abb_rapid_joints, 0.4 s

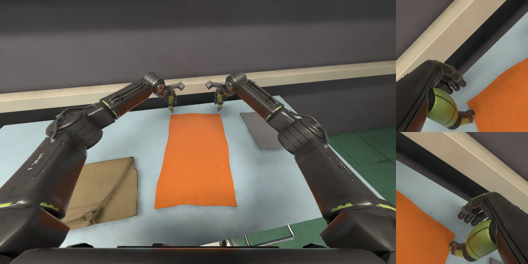R joints 72 17 -61 57 48 -65 31, 694 -109 923, -1 7 -100, 99 10 0, 44, tips 15 18 124, 21 76 125, 4 77 125, -12 77 122, -28 79 109. L joints 78 23 -76 60 58 -59 37, 688 138 918, -2 -7 -100, -100 7 1, 44, tips 15 -17 125, 21 -76 125, 4 -76 125, -13 -77 122, -28 -79 110. Torso joints 411. Base. Head 0 49. Camera 104 1 1377, 66 0 -75, 0 -100 0
T_ROB_R: MoveAbsJ [71.9,16.7,-60.9,56.9,47.6,-64.7,31.0], vmax, fine, tool0;
T_ROB_R: g_MoveTo 43.6;
T_ROB_R: Set_thumb [15.1,17.6,124.4];
T_ROB_R: Set_index [21.0,75.9,125.0];
T_ROB_R: Set_middle [3.8,76.5,125.2];
T_ROB_R: Set_ring [-12.2,76.7,121.7];
T_ROB_R: Set_little [-27.6,78.8,109.1];
T_ROB_L: MoveAbsJ [77.8,23.2,-76.2,60.1,58.1,-59.4,37.0], vmax, fine, tool0;
T_ROB_L: g_MoveTo 44.2;
T_ROB_L: Set_thumb [14.7,-17.2,124.6];
T_ROB_L: Set_index [20.9,-76.3,125.1];
T_ROB_L: Set_middle [4.0,-76.5,125.1];
T_ROB_L: Set_ring [-12.6,-76.8,121.9];
T_ROB_L: Set_little [-27.7,-78.6,109.6];
Set_torso [410.6];
Set_base [0.0,0.0,0.0];
Set_head [0.1,48.7];

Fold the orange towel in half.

T_ROB_R: MoveAbsJ [68.5,14.5,-61.4,52.6,45.3,-59.5,31.3], vmax, fine, tool0;
T_ROB_R: g_MoveTo 43.7;
T_ROB_R: Set_thumb [15.2,17.5,124.4];
T_ROB_R: Set_little [-27.6,79.0,109.1];
T_ROB_L: MoveAbsJ [74.1,21.2,-76.4,55.5,56.1,-55.0,36.8], vmax, fine, tool0;
T_ROB_L: g_MoveTo 44.5;
T_ROB_L: Set_thumb [14.9,-16.9,124.6];
T_ROB_L: Set_middle [4.0,-76.8,125.1];
T_ROB_L: Set_little [-27.7,-78.7,109.6];
Set_base [-0.1,0.2,0.0];
Set_head [0.2,48.7];
